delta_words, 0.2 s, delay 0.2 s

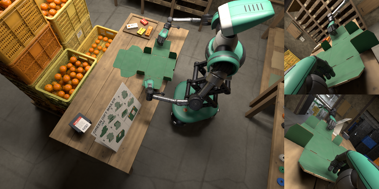R 208 1363 1248, -17 93 -32, -42 -36 -83, 22, tips 16 32 122, 21 68 124, 4 70 125, -12 68 121, -28 70 109. L 88 1363 785, 2 93 37, -3 37 -93, 21, tips 16 -32 122, 21 -67 124, 5 -68 125, -13 -67 122, -28 -69 109. Base. Camera 1409, 1 89 46, 100 -1 0

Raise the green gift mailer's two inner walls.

R right 1 up 9 near 6 tipaway 4 ccw 1 tipright 2 close 3t501504499i500499500m500500500r500500500l500500500 L right 4 up 8 away 6 tipnear 4 cw 2 tipleft 1 close 3t501497499i500501500m500499500r500500500l500500500 B500500500
